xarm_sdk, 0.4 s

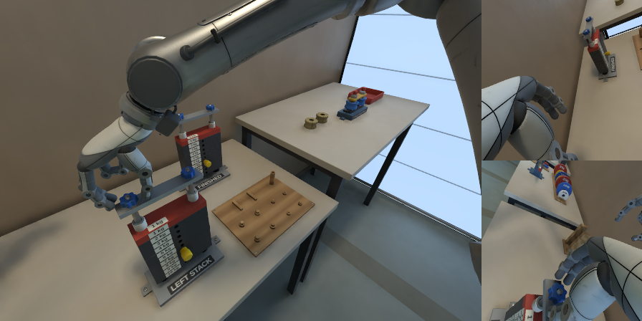R 433 134 303, 0 -1 -100, -7 100 -1, 41, tips 14 22 134, 25 79 135, 6 79 135, -11 44 71. L 535 419 372, -1 0 -100, -91 42 0, 62, tips 12 -12 134, 26 -90 135, 7 -90 135, -11 -43 71. Base. Head -11 36. Camera 140 -14 571, 79 -15 -59, -19 -98 0
right.set_servo_cartesian([433.2, 133.9, 303.1, -179.7, -0.1, -175.7])
right.set_gripper_position(332)
right.move_thumb(13.9, 22.3, 134.3)
right.move_index(25.5, 78.8, 135.1)
right.move_middle(6.5, 79.1, 135.2)
right.move_ring(-10.7, 43.8, 70.9)
left.set_servo_cartesian([535.1, 418.6, 372.2, 179.7, -0.4, -115.0])
left.set_gripper_position(507)
left.move_thumb(12.2, -11.8, 133.8)
left.move_index(25.9, -89.7, 135.0)
left.move_middle(7.2, -90.0, 135.0)
left.move_ring(-10.7, -43.2, 71.1)
base.move(0.0, 0.0, 0.0)
head.move(-10.9, 35.8)

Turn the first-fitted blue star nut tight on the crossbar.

right.set_servo_cartesian([437.5, 109.0, 329.5, -179.7, -0.1, -179.0])
right.set_gripper_position(334)
right.move_thumb(14.0, 22.4, 134.3)
right.move_middle(6.5, 79.0, 135.1)
right.move_ring(-10.6, 43.8, 71.0)
left.set_servo_cartesian([535.0, 418.6, 372.2, 179.7, -0.3, -115.0])
left.set_gripper_position(504)
left.move_thumb(11.7, -11.6, 133.8)
left.move_index(25.9, -89.6, 135.0)
left.move_middle(7.2, -90.7, 134.9)
left.move_ring(-10.8, -43.2, 70.7)
base.move(-0.1, 0.1, 0.0)
